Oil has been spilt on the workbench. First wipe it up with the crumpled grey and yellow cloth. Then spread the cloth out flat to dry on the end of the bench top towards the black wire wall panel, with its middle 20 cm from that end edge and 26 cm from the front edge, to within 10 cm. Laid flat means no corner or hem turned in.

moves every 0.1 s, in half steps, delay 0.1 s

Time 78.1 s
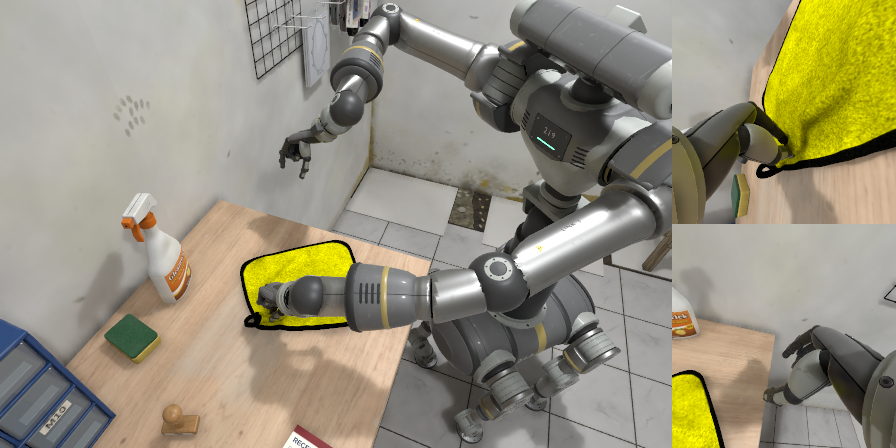C545 R471649445473591468423500563033t512508605i512571605m505536563r492534555l482533550e530592516 L462690370460590484538500407000t511467605i514454606m506462553r492464547l482465543e561632347

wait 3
L499504499i509540472
L499504496t506471485i507532482m500501502r500500501l500500501
L497504494t503490496i502512495m500500505r500501503l501501505
L497504494t502498499i501502499m500502507r500502507l501501506
L497504494t502503500i500498499m500500506r500501504l500501505
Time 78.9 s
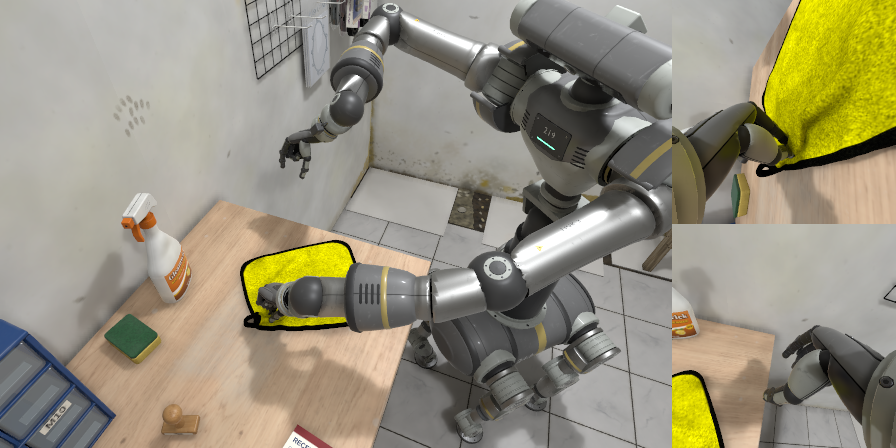C545 R471649445473591468423500563033t512508605i512571605m505536563r492534555l482533550e530592516 L462690370460590484538500407000t511467605i513454606m506463555r492465548l482466544e560632348

L497504494t502500500i500501499m500500505l500501503
L496504493t503503500i500498499m500500503r500500502
L496504493i500500499
L496504493t503507500i500496498
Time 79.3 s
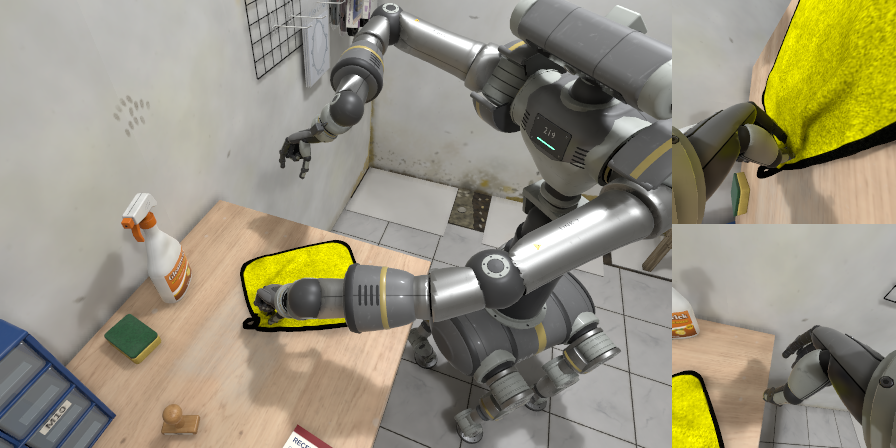C545 R471649445473591468423500563033t512508605i512571605m505536563r492534555l482533550e530592516 L461690369461591484538500407000t511468604i513451606m506463561r492466553l482467550e560632349

L497502494t502505500i499498499r500500502
L497502494t502509500i499495499r500500501
L497500494t501509500i499495500
L497492494t501513500i499494501
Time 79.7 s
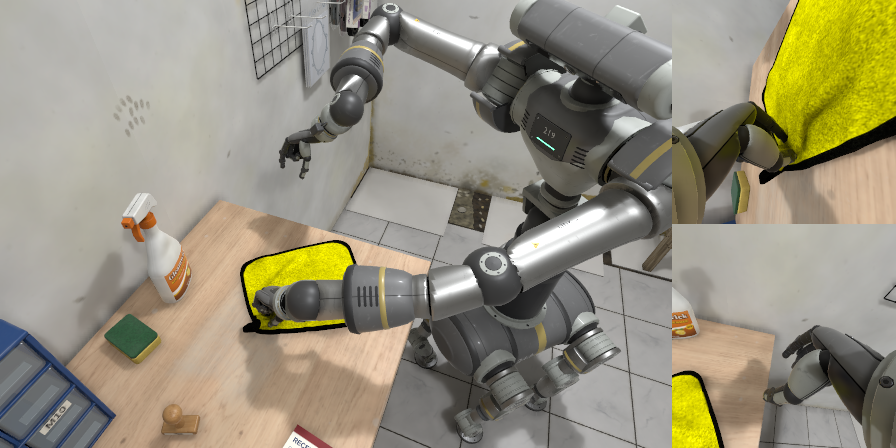C545 R471649445473591468423500563033t512508605i512571605m505536563r492534555l482533550e530592516 L460691368461591484538500407004t513472604i513448604m506463562r492466555l482467550e559632351

L499476496t501511500i500496501
L503450494t500509500i500494501
L512428492t499501501i500496501
L526420484t499501501i500494500
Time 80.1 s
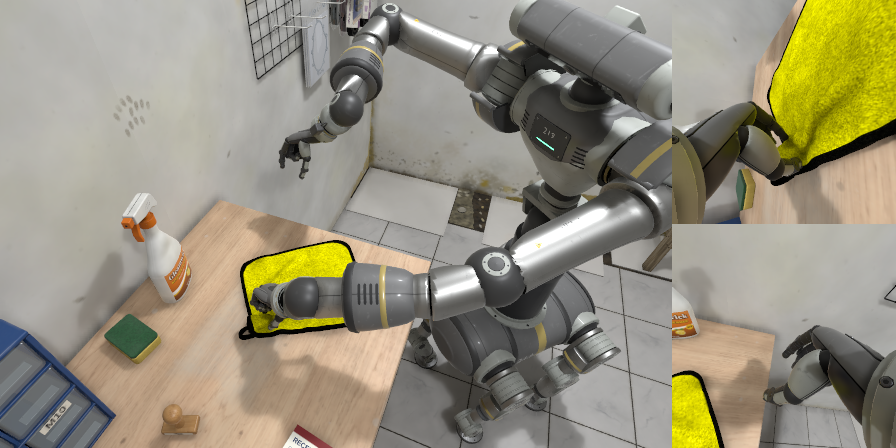C545 R471649445473591467423500563033t512508605i512571605m505536563r492534555l482533550e530592516 L460685367461591484538500407019t514485604i513442605m506463562r492466555l482467550e560629347

L542422477501498499500t499499501i500497500e538450415
L559436466501494499500t499503500i500495499e554450405
L576452458500492500500t499500500i500499500e568458406
L585460456500492500500t500503500i500496500e576464412
